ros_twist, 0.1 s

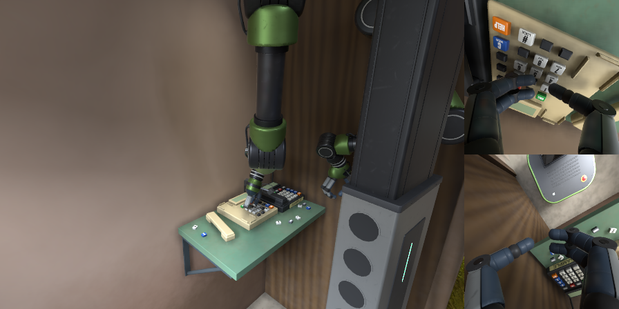R 155 -255 928, 0 0 -100, 35 94 0, 20, tips 0 -19 130, 12 18 131, -12 18 130. L 404 -17 853, 23 -10 -97, -37 91 -19, 18, tips 0 18 130, 12 -17 131, -12 -17 131. Base. Camera -318 615 1392, 77 -56 -30, -59 -81 0

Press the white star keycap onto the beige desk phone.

right_twist: {linear: {x: 0.160, y: 0.005, z: -0.099}, angular: {x: 0.04, y: -0.12, z: 1.33}}
right_gripper: {position: 0.030}
right_thumb: {thumb_x: 0.000, thumb_y: 0.000, thumb_z: 0.000}
right_index: {index_x: 0.000, index_y: 0.000, index_z: 0.000}
right_middle: {middle_x: 0.000, middle_y: 0.000, middle_z: 0.000}
left_twist: {linear: {x: -0.139, y: 0.111, z: 0.044}, angular: {x: 0.04, y: 0.10, z: -0.59}}
left_gripper: {position: 0.019}
left_thumb: {thumb_x: 0.000, thumb_y: 0.000, thumb_z: 0.000}
left_index: {index_x: 0.000, index_y: 0.000, index_z: 0.000}
left_middle: {middle_x: 0.000, middle_y: 0.000, middle_z: 0.000}
cmd_vel: {linear: {x: 0.000, y: 0.000}, angular: {z: 0.00}}
